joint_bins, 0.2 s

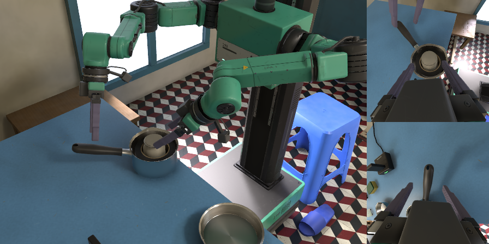R joints 95 24 -87 70 90 -69 72, 653 -65 119, 36 30 -88, -36 -83 -43, 80. L joints -49 130 52 110 132 -39 -29, 519 75 126, 25 -62 -74, -92 -39 1, 75. Torso joints 599. Camera 976 639 754, -53 -57 -63, -74 67 1

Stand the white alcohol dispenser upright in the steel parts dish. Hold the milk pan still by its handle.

127 128 129 127 129 130 128 255 124 128 130 127 129 129 122 239 128
